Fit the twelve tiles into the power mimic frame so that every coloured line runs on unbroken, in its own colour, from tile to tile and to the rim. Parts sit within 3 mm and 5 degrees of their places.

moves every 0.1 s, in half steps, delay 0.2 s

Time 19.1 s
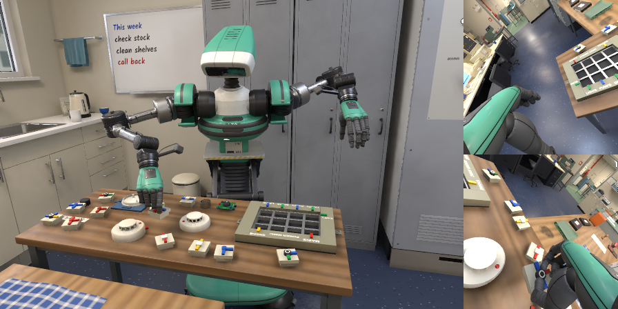C517 R444606458501600497530497405006t517532606i518561608m506545566r490542558l479540553e379552549 L599566503500600501500499600096t515512623i521394624m504394625r487393622l472396602e618517610

R607498503500490500500
R607498503500492500500
R609500503499492498500e557514445
R609500503499492498500e562510445
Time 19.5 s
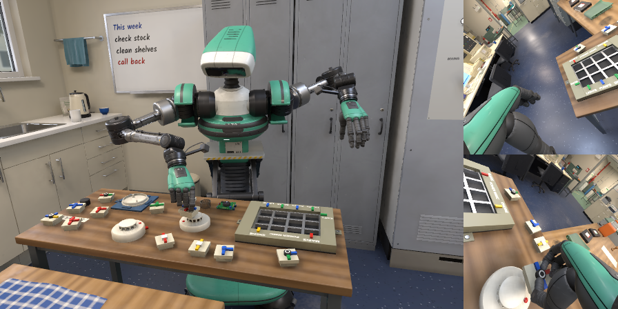C517 R464606459501600497536497407006t517532606i518561608m506545566r490542559l478541554e388556537 L599566503500600501500499600096t515512623i521394624m504394625r487393622l472396602e618517610

R607498503500492500500e568510448
R607500503500492500500e574512452
R609498503500492500500e577510456
R609500503500492500500e582508460
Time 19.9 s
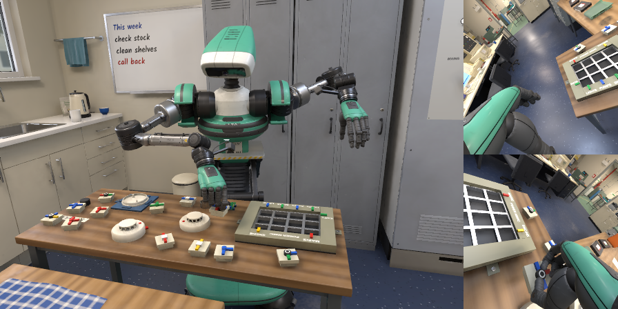C517 R491606460501600497542497409006t518532606i518561608m506545566r490542559l478541554e402559525 L599566503500600501500499600096t515512623i521394624m504394625r487393622l472396602e618517610

R609500503498490499500t500502499e584506466
R607498503498492499500t500501499e586502472
R601502503500492500500t500502499r500500499e585502476
R592504501500492500500i500495498m500500499l500501499e581502484
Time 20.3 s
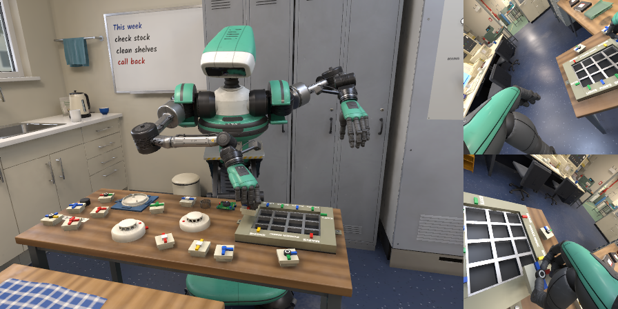C517 R514606460501600497548497412006t518532606i518561608m506545566r490542559l478541554e419561517 L599566503500600501500499600096t515512623i521394624m504394625r487393622l472396602e618517610

R569508502t501503499i501494498m500500498r500501498l500501498e562504491
R542508503498498499500t500504498i501494497m500500497e537504498
R519508501t500503498r500501498
R506502500499498498500t500501499i501496498m500500499
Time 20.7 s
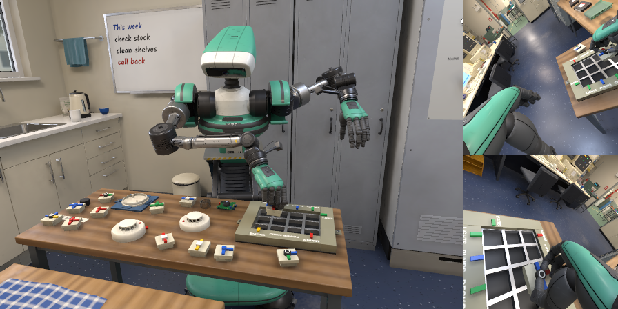C517 R532607461501600497552497414006t518532606i518561608m506545565r490542558l478541552e436561513 L599566503500600501500499600096t515512623i521394624m504394625r487393622l472396602e618517610

Ri501497498m500500501r500500501l501500501
Rm500500502r500499502l501499501
Rm500500503l501499502
R500504500500502500500
